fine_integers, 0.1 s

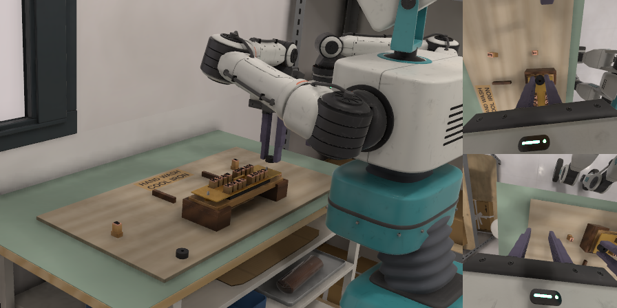R 423 -294 116, 0 0 -100, -8 100 0, 48. L 428 -101 108, 0 0 -100, -98 -18 0, 25. Base. Camera -451 1110 615, 61 -73 -32, -75 -66 8
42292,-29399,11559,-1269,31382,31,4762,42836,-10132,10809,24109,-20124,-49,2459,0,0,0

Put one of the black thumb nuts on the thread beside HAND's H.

42292,-29395,11559,-1247,31383,-21,4762,42825,-10226,10209,24073,-20106,-7,1286,3,6,-1
